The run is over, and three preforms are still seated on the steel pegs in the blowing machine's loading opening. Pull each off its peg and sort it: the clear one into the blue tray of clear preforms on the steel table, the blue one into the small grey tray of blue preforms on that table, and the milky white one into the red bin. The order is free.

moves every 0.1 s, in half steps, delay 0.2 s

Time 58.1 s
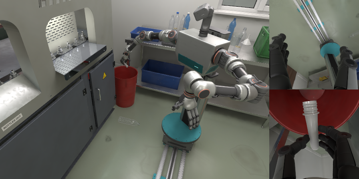C537 R475769752476593526426500432018t500481644i523517646m500517646r477517646e534658690 L572671414500600500446500584126t500576645i523426647m500426647r477426647e654629420

R500538500e500538502 L500538500e500540500
R500538500e500538502 L500538500e500540500
R500538500e500538500 L500540500e500540500
R500538500e500538500 L500538500e500538500
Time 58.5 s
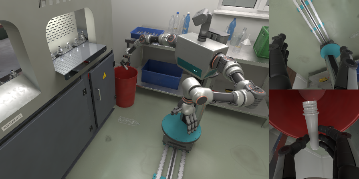C537 R475778752476593526426500432018t500481644i523517646m500517646r477517646e534667690 L572680414500600500446500584126t500576645i523426647m500426647r477426647e654638420

R500538500e500540500 L500538500e500538500
R500536500e500536500 L500536500e500536500
R500536500e500534500 L500536500e500536500
R500540500e500540500 L500540500e500538500
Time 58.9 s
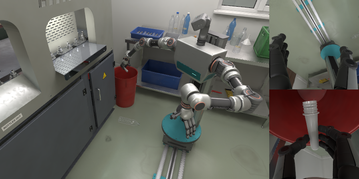C537 R475786752476593526426500432018t500481644i523517646m500517646r477517646e534675690 L572689414500600500446500584126t500576645i523426647m500426647r477426647e654647420

R500540500e500540500 L500540500e500540500
R500538500e500536502 L500538500e500540500
R500542500e500542500 L500542500e500542500
R500540500e500542500 L500540500e500542500
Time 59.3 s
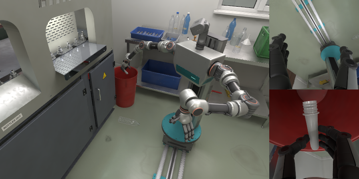C537 R475794752476593526426500432018t500481644i523517646m500517646r477517646e534683690 L572697414500600500446500584126t500576645i523426647m500426647r477426647e654655420

R500538500e500540500 L500540500e500538500
R500536500e500536500 L500536500e500536500
R500538500e500536500 L500536500e500536500
R500538500e500538502 L500540500e500540500
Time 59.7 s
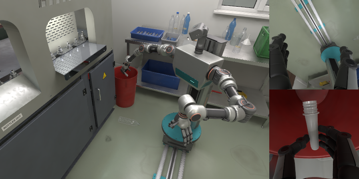C537 R475803752476593526426500432018t500481644i523517646m500517646r477517646e534692690 L572706414500600500446500584126t500576645i523426647m500426647r477426647e654664420

R500538500e500538502 L500538500e500540500
R500538500e500540500 L500540498e500540500
R500538500e500538498 L500538500e500538500
R500538500e500536500 L500536500e500536500
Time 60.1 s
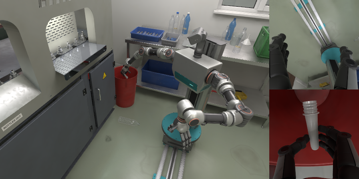C537 R475812752476593526426500432018t500481644i523517646m500517646r477517646e534701690 L572714414500600500446500584126t500576645i523426647m500426647r477426647e654672420

R500538500e500538502 L500538500e500538500
R500536500e500536502 L500538500e500538500
R500532500e500530504 L500532500e500536500
R500526500e503522506 L500526500e498532500
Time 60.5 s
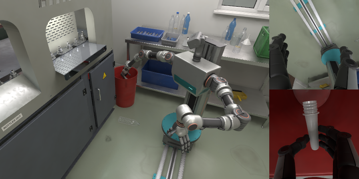C537 R475820752476593526426500432018t500481644i523517646m500517646r477517646e534709690 L572723414500600500446500584126t500576645i523426647m500426647r477426647e654681420

R500518502e503516506 L500518500e500524500
R500510500 L500510500e498512500
hold
hold
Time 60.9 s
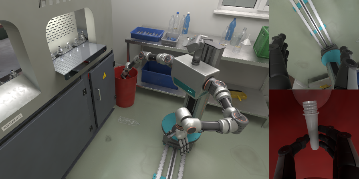C537 R475824752476593526426500432018t500481644i523517646m500517646r477517646e534713691 L572727414500600500446500584126t500576645i523426647m500426647r477426647e653686420

hold
R500502500
hold
Rt500511496i500494498m500494498r500494498
Rt500504499i500498500m500498500r500498500
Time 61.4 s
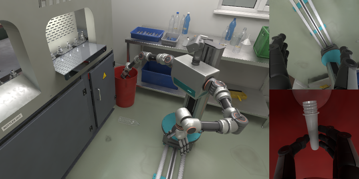C537 R475824752476593526426500432018t500481644i523517646m500517646r477517646e534713691 L572727414500600500446500584126t500576645i523426647m500426647r477426647e653686420

Rt500499500i500501500m500501500r500501500
Rt500499500i500501500m500501500 L500502500
Rt500498500i500502500m500502500r500502500
Rt500498500i500502500m500502500r500503500
Rt500497500i500503500m500503500r500504500
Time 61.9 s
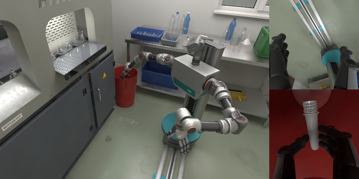C537 R475824752476593526426500432022t500479644i523519646m500519646r477519646e534713691 L572727414500600500446500584126t500576645i523426647m500426647r477426647e653686420

Ri500503500m500504500r500504500
Rt500497500i500503500
Ri500503500m500503500r500502500
R500496500t500497500i500503500m500503500r500502500
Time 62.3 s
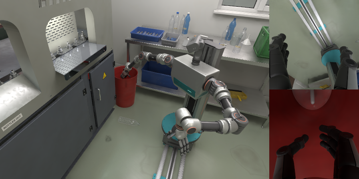C537 R475824752476593526426500432028t500476644i523522646m500522646r477523646e534713691 L572727414500600500446500584126t500576645i523426647m500426647r477426647e653686420

R502476498498500498500t500492500i500508500m500508500r500508500
R502450498496500496500t500487500i500513500m500513500r500513500
R504420498493500495500t500483500i500517500m500517500r500517500
R506398495491500491500t500480500i500519500m500518500r500518500
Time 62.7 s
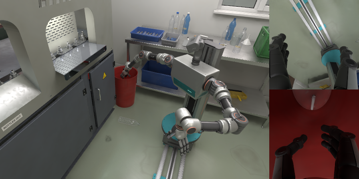C537 R475819752477594525426500432041t500470645i523529646m500529647r477529647e536707694 L572727414500600500446500584126t500576645i523426647m500426647r477426647e653686420

R505386493491500491500t500479500i500520500m500519500r500519500
R505384493489500491500t500484500m500514500r500514500
R509384491487500489500r500509500
R513386487485500487500
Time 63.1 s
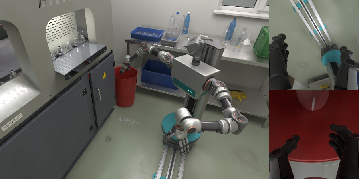C537 R476795750483597519426501432083t500449645i523551647m500550647r477550647e547690703 L572727414500600500446500584126t500576645i523426647m500426647r477426647e653686420

R517390482485500487500
R518398478485500485500i500501500m500501500e535478515
R514420481485500487500
R511446487489500491500 L500500500
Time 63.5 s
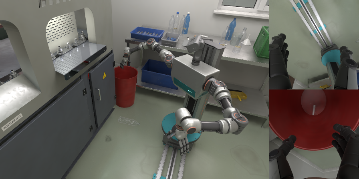C537 R480772746492599509426501432091t500445645i523554646m500553647r477554647e557682708 L572727414500600500446500584126t500576645i523426647m500426647r477426647e653686420

R505474493493500495500
R502492498
hold
hold
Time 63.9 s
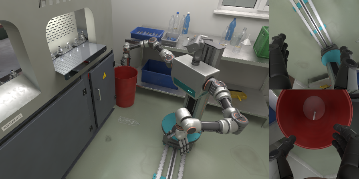C537 R481764745496600504426500432091t500445645i523554646m500554647r477554647e558681708 L572727414500600500446500584126t500576645i523426647m500426647r477426647e653686420

hold
hold
hold
hold
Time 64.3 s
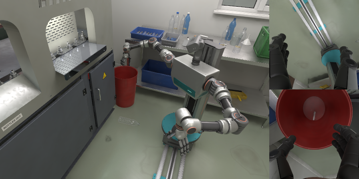C537 R481764745497600504426500432091t500445645i523554646m500554647r477554647e558681708 L572727414500600500446500584126t500576645i523426647m500426647r477426647e653686420

hold
hold
hold
hold
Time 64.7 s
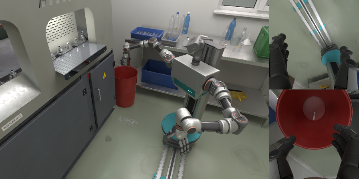C537 R481764745497600504426500432091t500445645i523554646m500554647r477554647e558681708 L572727414500600500446500584126t500576645i523426647m500426647r477426647e653686420

done
